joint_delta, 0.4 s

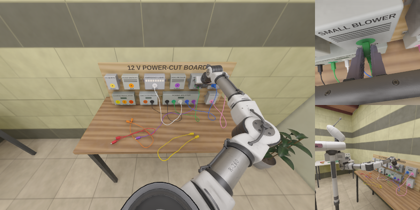R joints 58 95 -83 65 89 -58 5, 963 -261 1035, 65 5 -76, 7 -100 0, 13. Torso joints 636. Base. Camera 255 5 1437, 76 4 -65, 6 -100 0

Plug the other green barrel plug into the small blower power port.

R505497501508494511504514
